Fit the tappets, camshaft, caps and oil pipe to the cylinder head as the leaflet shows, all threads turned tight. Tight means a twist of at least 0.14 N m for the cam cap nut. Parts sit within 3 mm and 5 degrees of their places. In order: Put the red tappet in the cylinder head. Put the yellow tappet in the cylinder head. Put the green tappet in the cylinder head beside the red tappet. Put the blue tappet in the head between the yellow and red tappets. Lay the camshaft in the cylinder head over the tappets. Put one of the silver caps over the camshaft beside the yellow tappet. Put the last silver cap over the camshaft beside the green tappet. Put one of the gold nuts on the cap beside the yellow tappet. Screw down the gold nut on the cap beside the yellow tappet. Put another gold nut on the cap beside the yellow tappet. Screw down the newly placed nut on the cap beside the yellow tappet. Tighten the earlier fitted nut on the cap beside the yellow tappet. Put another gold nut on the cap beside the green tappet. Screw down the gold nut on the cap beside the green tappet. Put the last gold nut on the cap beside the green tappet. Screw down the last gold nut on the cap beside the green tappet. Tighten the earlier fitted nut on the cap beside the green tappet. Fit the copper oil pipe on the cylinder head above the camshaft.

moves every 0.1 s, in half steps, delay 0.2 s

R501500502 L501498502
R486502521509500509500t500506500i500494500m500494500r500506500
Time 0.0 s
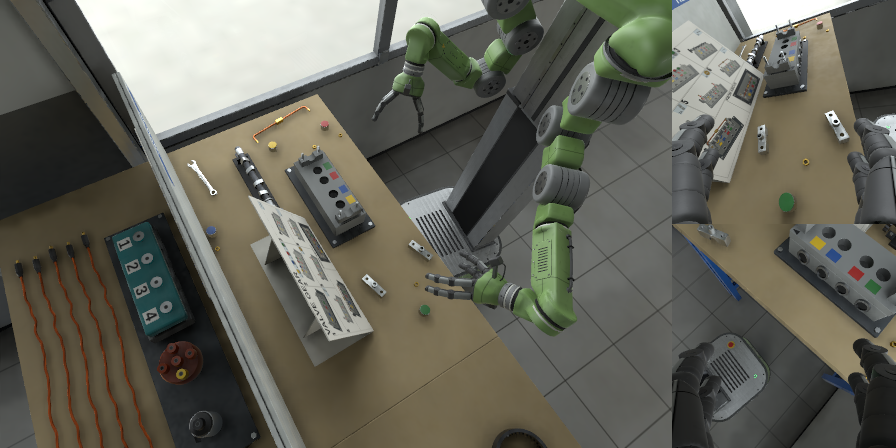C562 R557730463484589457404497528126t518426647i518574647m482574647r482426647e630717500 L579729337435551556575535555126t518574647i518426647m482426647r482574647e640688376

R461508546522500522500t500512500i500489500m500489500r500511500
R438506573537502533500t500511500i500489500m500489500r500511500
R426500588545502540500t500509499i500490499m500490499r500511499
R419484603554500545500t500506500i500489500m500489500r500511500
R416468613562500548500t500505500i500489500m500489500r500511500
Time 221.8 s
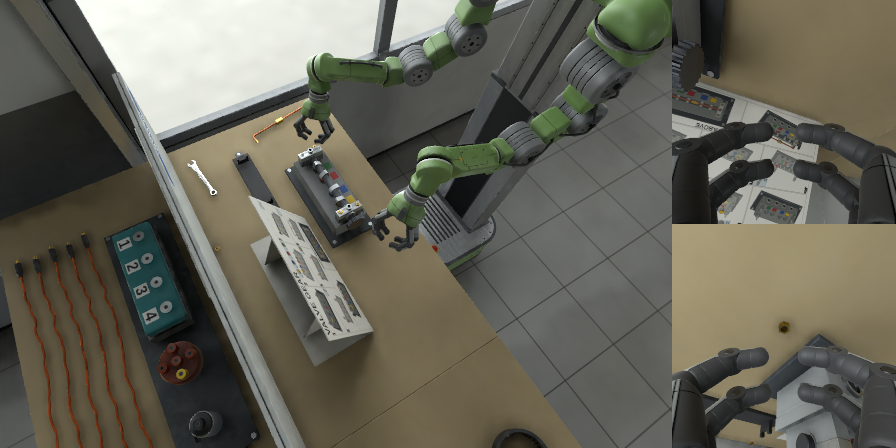C562 R488764470488594468593500464024t519480630i518520631m482520631r482480631e571712506 L543732357466587463579504439017t519517631i518483631m482484630r482516631e630698416

L565488405489500510500
L563490406491500509500
L561488407490500512500
L559488413490498512500
L556488419491498509500
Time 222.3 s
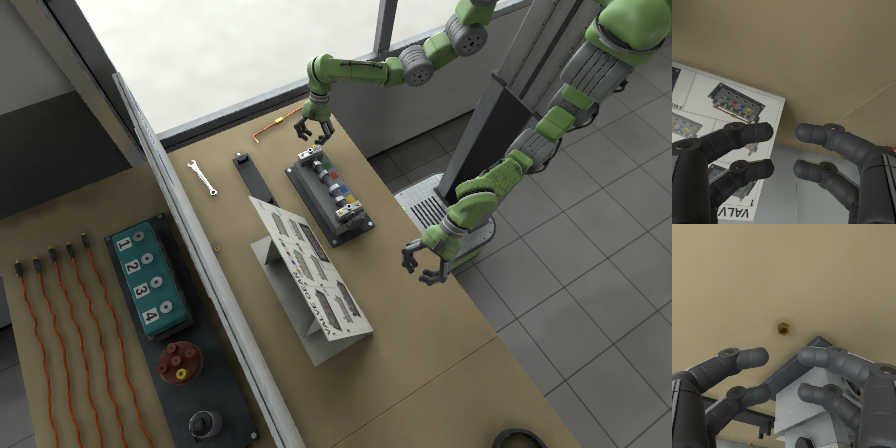C562 R488764470487594468593500464024t519480630i518520631m482520631r482480631e571713506 L560729333459580457578506438017t519517631i518483631m482484630r482516631e637701413

L544488436492500506500
L531494455496500504500
L518496478
hold
hold
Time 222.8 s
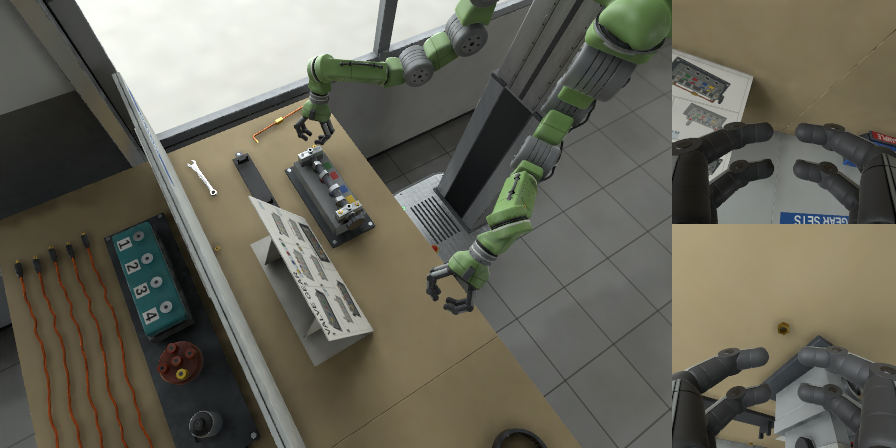C562 R488764470487594468593500464024t519480630i518520631m482520631r482480631e571713506 L571727316454575452578508437017t519517631i518483631m482484630r482517631e640702408

hold
hold
hold
L499500503
hold
hold
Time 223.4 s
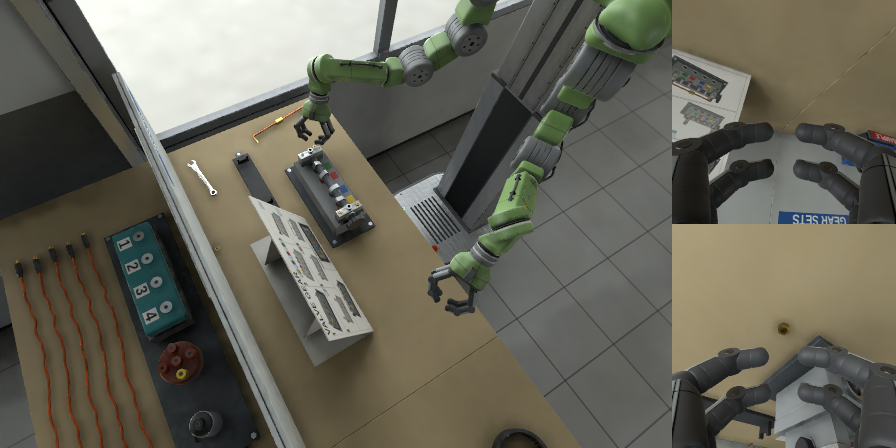C562 R488764470487594468593500464024t519480630i518520631m482520631r482480631e571713506 L571727316454575452578507438017t519517631i518483631m482484630r482517631e640702408

hold
R501518497500498500500
R500536496500496500500
R501548493500494500500
R501546493
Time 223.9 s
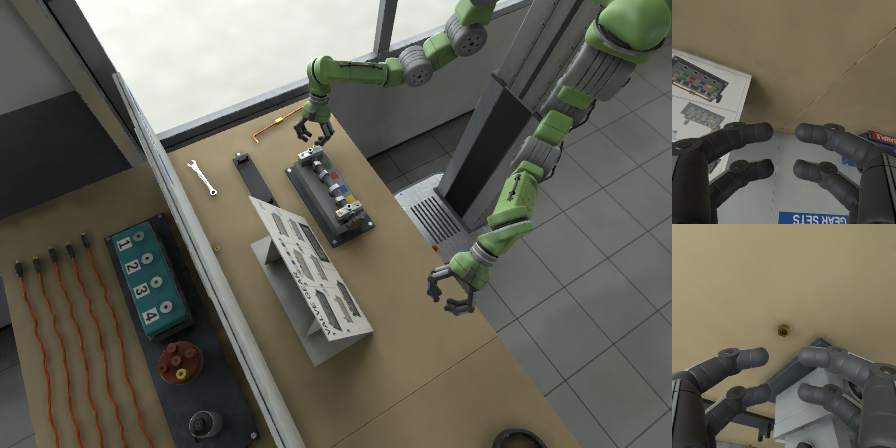C562 R488767470488594468594500465024t519480630i518520631m482520631r482480631e571713506 L571727316454575452578507438017t519517631i518483631m482484630r482517631e640702408

R500538496500498500500
R501524497
R502510499
R502502499
hold
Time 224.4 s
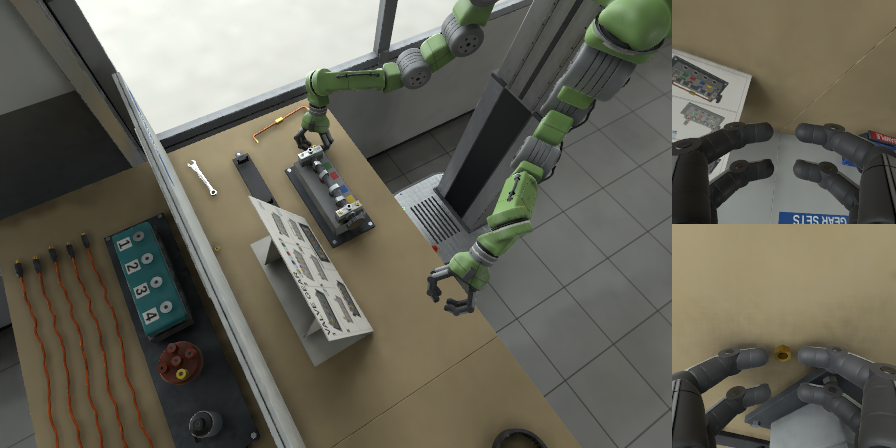C562 R488776468489594468594500467023t519480630i518519630m482520631r482480631e570714505 L571727316454575452578507438017t519517631i518483631m482484630r482517631e640702408

hold
Rt500504501i500498501m500497500r500503500
Rt500506501i500496501m500495500r500505500
hold
Rt500504500i500495500m500495500r500505500
Ri500495500m500495500r500505500
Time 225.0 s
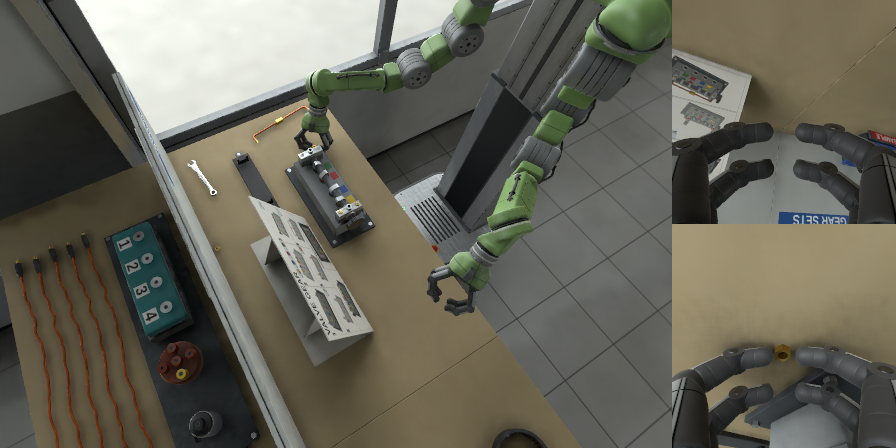C562 R488776468489594468594500467016t519485631i518517630m482517631r482483631e570714505 L571727316454575452578508438017t519517631i518483631m482484630r482517631e640702408

Rt500502500i500495500m500495500r500505500
Rt500498500i500500501m500495500r500505500
Ri500501500m500495500r500505500
Rm500495500r500505500
Rm500495500r500505500
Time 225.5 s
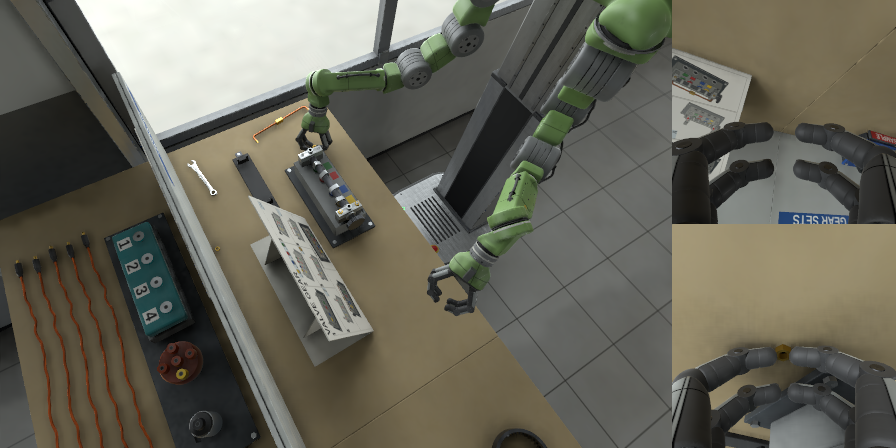C562 R488776468489594468594500467011t519486630i518513630m482509631r482491631e570714505 L571727316454575452578508438017t519517631i518483631m482484630r482517631e640702408

Rt500502500i500497499m500498498r500502498
Rt500504499i500494498m500496497r500504497
Rr500504496
Rt500504499
Ri500495498m500496498r500504498
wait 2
R501492502
R501484502
R500468500t500502499i500495498m500497498
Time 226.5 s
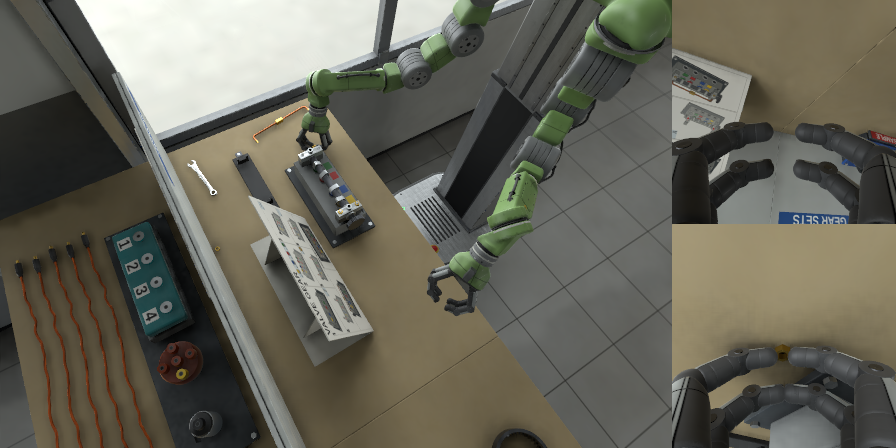C562 R488776468489594468594500467008t519487630i518511630m482506630r482494630e570714505 L571727316454575452578508438017t519517631i518483631m482484630r482517631e640702408

R502454499i500497499m500498499r500502499
R503432496
R503414492
R503400483500502500500
R505396475500504500500
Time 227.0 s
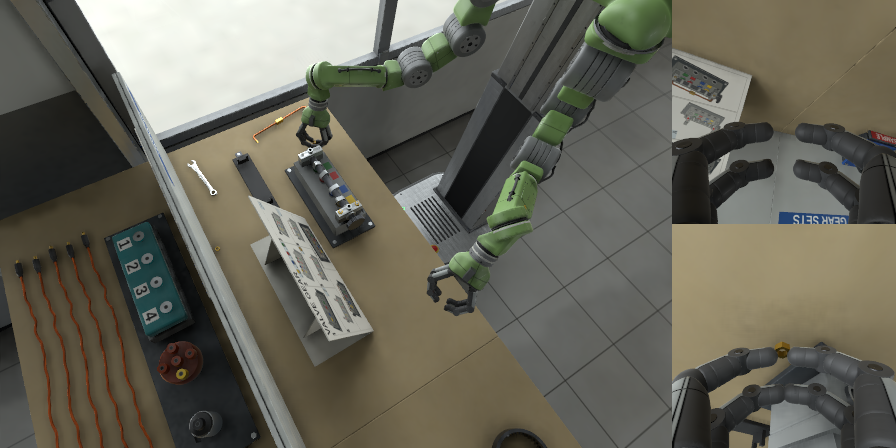C562 R488767468489594468594500467008t519488630i518511630m482506630r482494630e570713505 L571727316454575452578507438017t519517631i518483631m482484630r482517631e640702408

R507398461500506500500t500503499i500496499m500496499r500504499
R510408448499506498500i500495498m500496498r500504498
R513428431499510498500i500494498m500495498r500505498
R514452420499512498500t500504498
R514488428500510500500t500503498i500496498m500497498r500503498
